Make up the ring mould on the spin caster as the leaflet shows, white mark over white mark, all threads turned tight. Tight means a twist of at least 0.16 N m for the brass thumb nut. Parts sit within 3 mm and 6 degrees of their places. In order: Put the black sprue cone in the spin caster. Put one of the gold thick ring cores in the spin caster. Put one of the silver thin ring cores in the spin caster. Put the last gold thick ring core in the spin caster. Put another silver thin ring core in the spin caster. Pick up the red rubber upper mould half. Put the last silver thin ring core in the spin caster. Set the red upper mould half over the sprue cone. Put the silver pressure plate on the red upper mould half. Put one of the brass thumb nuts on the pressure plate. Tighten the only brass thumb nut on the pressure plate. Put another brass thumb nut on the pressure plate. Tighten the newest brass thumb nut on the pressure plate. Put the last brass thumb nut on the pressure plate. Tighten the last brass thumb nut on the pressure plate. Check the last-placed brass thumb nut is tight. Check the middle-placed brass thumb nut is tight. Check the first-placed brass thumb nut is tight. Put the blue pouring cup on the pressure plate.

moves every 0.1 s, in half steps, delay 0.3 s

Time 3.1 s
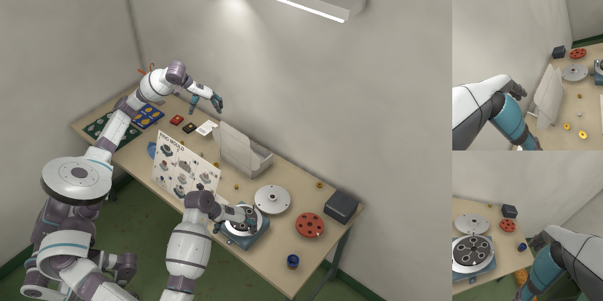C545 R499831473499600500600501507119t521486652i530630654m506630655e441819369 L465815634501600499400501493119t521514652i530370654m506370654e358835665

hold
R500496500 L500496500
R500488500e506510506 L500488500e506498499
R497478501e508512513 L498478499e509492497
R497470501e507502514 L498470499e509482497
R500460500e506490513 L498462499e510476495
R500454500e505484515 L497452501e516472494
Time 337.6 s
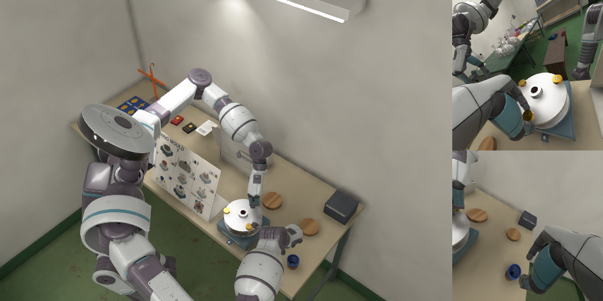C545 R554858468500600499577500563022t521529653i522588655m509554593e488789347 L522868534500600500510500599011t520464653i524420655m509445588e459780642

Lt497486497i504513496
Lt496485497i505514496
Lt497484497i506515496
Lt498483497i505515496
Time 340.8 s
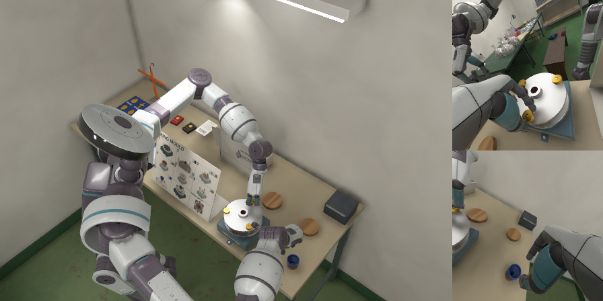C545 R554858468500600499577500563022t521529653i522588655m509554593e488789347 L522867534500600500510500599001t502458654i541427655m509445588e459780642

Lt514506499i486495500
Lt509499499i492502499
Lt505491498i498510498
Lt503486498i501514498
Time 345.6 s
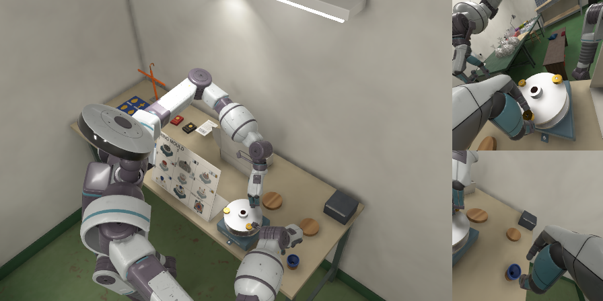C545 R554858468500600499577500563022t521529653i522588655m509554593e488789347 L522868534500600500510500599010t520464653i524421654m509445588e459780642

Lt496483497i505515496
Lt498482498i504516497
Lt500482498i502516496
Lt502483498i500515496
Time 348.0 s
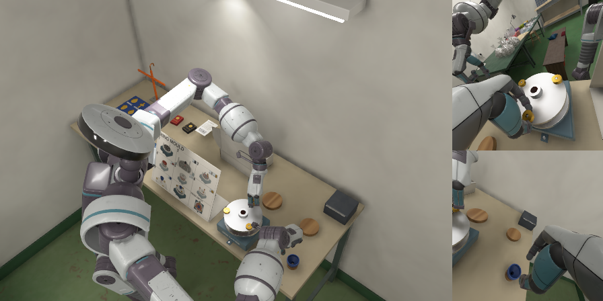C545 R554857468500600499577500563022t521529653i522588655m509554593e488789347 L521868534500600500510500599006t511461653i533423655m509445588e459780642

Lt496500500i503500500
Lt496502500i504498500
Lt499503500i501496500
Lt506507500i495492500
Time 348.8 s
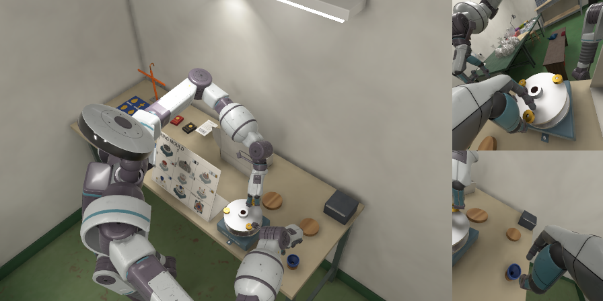C545 R554858468500600499577500563022t521529653i522588655m509554593e488789347 L522868534500600500510500599007t506461653i538421655m509445588e459780642

Lt504488498i500512498
Lt502486497i501514497
Lt499487497i502513497
Lt498487497i503513497
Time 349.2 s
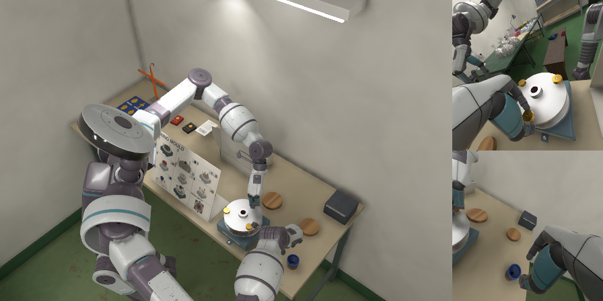C545 R554858468500600499577500563022t521529653i522588655m509554593e488789347 L522868534500600500510500599012t521464653i524419654m509445588e459780642

Lt497487497i504513496
Lt497486497i505514496
Lt496485497i505515496
Lt497483498i505515497
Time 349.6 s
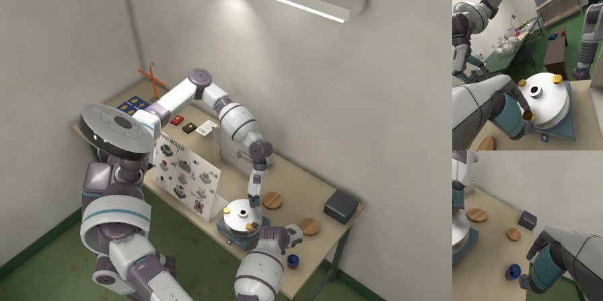C545 R554858468500600499577500563022t521529653i522588655m509554593e488789347 L522868534500600500510500599010t518463653i525421655m509445588e459780642

Lt498483498i503515496
Lt501483498i502515496
Lt503484498i499514496
Lt497498500i503501500
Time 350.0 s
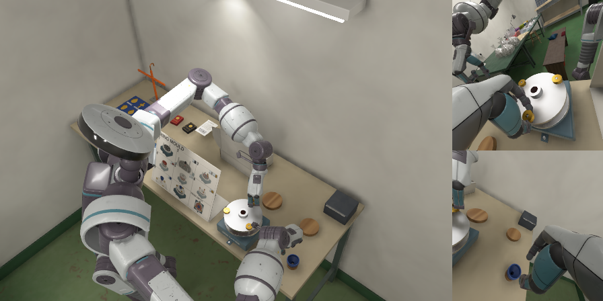C545 R554857468500600499577500563022t521529653i522588655m509554593e488789347 L522868534500600500510500599004t510460653i534424655m509445588e459780642

Lt495501500i504498500
Lt497502500i504497500
Lt503506500i498494500
Lt510509500i490491500
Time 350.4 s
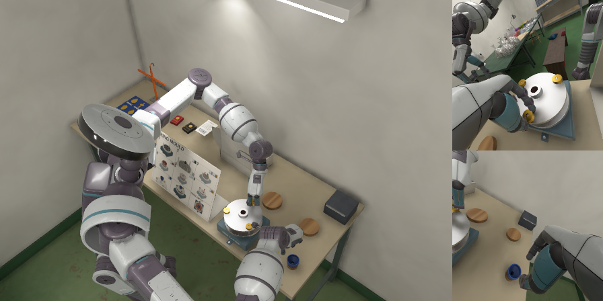C545 R554858468500600499577500563022t521529653i522588655m509554593e488789347 L522868534500600500510500599000t504457653i539428655m509445588e459780642

Lt516509500i485491500
Lt514505500i486495500
Lt509499499i492502499
Lt505491498i498510498
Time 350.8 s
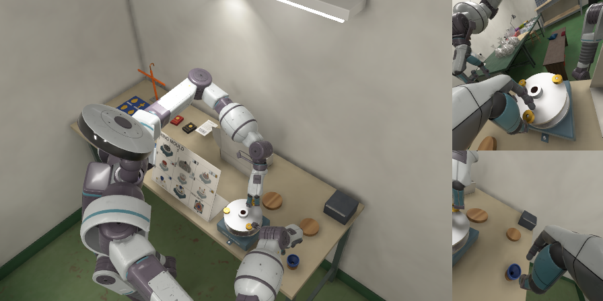C545 R554858468500600499577500563022t521529653i522588655m509554593e488789347 L522868534500600500510500599011t509463653i534419655m509445588e459780642

Lt503486497i501514497
Lt499487497i502514497
hold
Lt498487497i504513497
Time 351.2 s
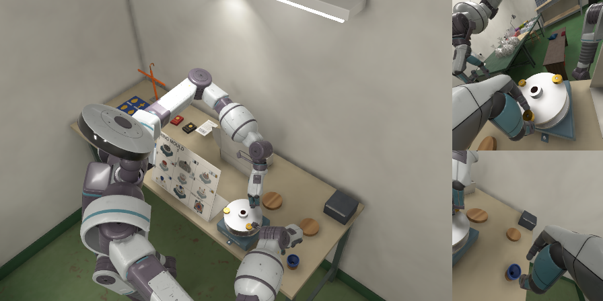C545 R554858468500600499577500563022t521529653i522588655m509554593e488789347 L522868534500600500510500599011t521464653i524420654m509445588e459780642

Lt497486498i505513497
Lt496485497i505514496
Lt497483497i505515496
Lt498483497i504516496
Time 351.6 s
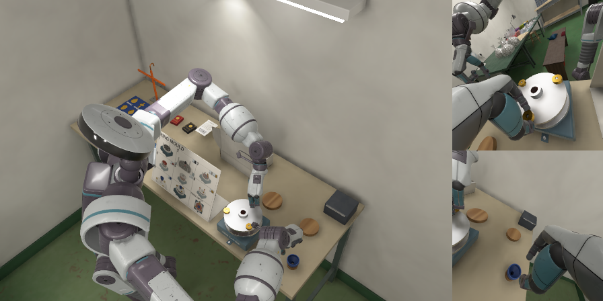C545 R554858468500600499577500563022t521529653i522588655m509554593e488789347 L522868534500600500510500599010t518463653i526421654m509445588e459780642

Lt500482498i502516496
Lt502483498
Lt497496500i502502500
Lt496499500i504499500
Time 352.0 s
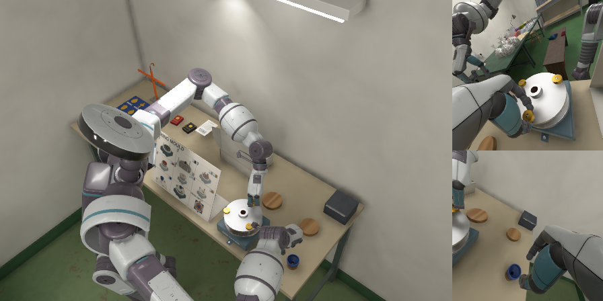C545 R554858468500600499577500563022t521529653i522588655m509554593e488789347 L522868534500600500510500599004t508460653i536425655m509445588e459780642

Lt496500500i504498500
L501502498t500503500i501496500
Lt507507500i493492500
Lt514509500i486491500
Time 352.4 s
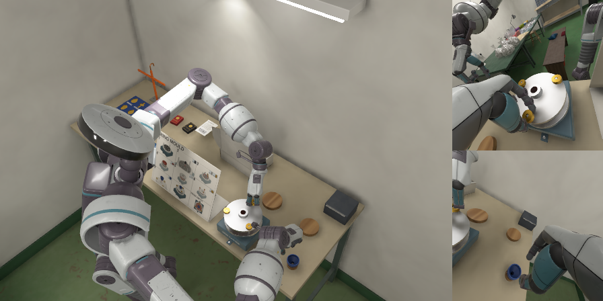C545 R554858468500600499577500563022t521529653i522588655m509554593e488789347 L522868534500600500510500599001t503458653i541427654m509445588e459780642

Lt516508499i484493500
Lt512502499i490499500
Lt506494499i496507499
Lt503487498i500513498
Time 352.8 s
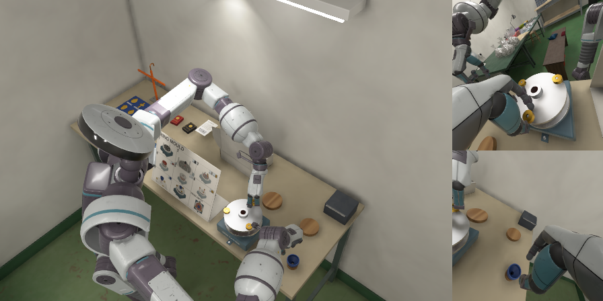C545 R554858468500600499577500563022t521529653i522588655m509554593e488789347 L522868534500600500510500599013t513465654i531418655m509445588e459780642

Lt502486497i501514497
Lt499486497i503514497
Lt498486497
Lt497485497i505514496
